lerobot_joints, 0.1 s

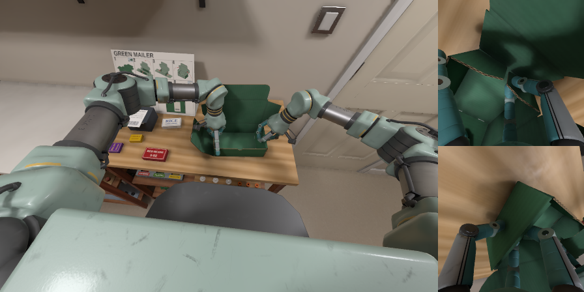R joints 71 40 -85 87 -106 78 104, 523 -147 900, -5 42 -91, -8 90 43, 13, tips 0 -20 144, 6 11 142, -6 11 142. L joints 82 19 -101 85 -121 92 112, 517 70 897, -5 -1 -100, 30 95 -2, 66, tips 0 10 145, 93 -54 131, -2 -4 141. Torso joints 434. Base. Head 6 56. Camera 97 7 1457, 54 6 -84, 11 -99 0
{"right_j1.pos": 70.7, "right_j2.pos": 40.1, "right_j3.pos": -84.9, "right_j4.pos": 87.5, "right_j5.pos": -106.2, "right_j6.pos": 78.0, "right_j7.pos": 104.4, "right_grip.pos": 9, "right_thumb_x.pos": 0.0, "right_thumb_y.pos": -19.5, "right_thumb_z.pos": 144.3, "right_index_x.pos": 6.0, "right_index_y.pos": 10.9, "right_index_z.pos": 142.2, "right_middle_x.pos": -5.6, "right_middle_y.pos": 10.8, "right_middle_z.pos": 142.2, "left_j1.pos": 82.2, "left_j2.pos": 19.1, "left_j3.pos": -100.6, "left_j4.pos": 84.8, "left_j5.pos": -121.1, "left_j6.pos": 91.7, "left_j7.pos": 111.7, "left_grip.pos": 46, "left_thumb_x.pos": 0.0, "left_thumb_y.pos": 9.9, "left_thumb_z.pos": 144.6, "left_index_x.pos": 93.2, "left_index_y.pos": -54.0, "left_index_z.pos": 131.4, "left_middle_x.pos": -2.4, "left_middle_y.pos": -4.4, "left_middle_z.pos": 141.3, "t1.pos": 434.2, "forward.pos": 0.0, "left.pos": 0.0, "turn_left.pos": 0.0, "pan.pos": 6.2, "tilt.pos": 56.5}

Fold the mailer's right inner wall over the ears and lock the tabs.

{"right_j1.pos": 70.5, "right_j2.pos": 40.3, "right_j3.pos": -84.5, "right_j4.pos": 87.3, "right_j5.pos": -105.5, "right_j6.pos": 77.9, "right_j7.pos": 103.8, "right_grip.pos": 0, "right_thumb_x.pos": 0.0, "right_thumb_y.pos": -7.5, "right_thumb_z.pos": 144.3, "right_index_x.pos": -9.0, "right_index_y.pos": -10.1, "right_index_z.pos": 126.1, "right_middle_x.pos": 10.4, "right_middle_y.pos": -10.2, "right_middle_z.pos": 125.2, "left_j1.pos": 81.9, "left_j2.pos": 19.2, "left_j3.pos": -100.9, "left_j4.pos": 85.4, "left_j5.pos": -122.1, "left_j6.pos": 91.2, "left_j7.pos": 112.6, "left_grip.pos": 36, "left_thumb_x.pos": 0.0, "left_thumb_y.pos": 2.8, "left_thumb_z.pos": 140.9, "left_index_x.pos": 86.3, "left_index_y.pos": -50.6, "left_index_z.pos": 136.7, "left_middle_x.pos": 3.4, "left_middle_y.pos": 2.1, "left_middle_z.pos": 136.6, "t1.pos": 434.2, "forward.pos": 0.0, "left.pos": 0.0, "turn_left.pos": 0.0, "pan.pos": 6.2, "tilt.pos": 56.5}
